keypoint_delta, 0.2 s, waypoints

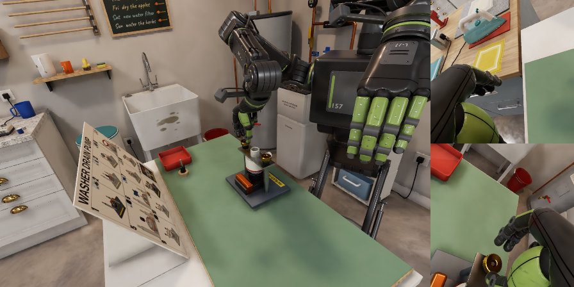R 50 325 603, 0 100 -1, -31 1 95, 35, tips 15 23 124, 24 73 125, 6 73 125, -10 40 66, -21 39 59. L 221 192 316, 0 100 0, 65 0 76, 96, tips 15 12 123, 21 -106 124, 4 -106 125, -13 -107 122, -28 -104 102. Base. Camera 496, -6 49 87, 99 12 0

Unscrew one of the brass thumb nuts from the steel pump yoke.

R500500500502500495499500504t500496500i500501500m500501500r500500500l500500500 L501500500 B500500500
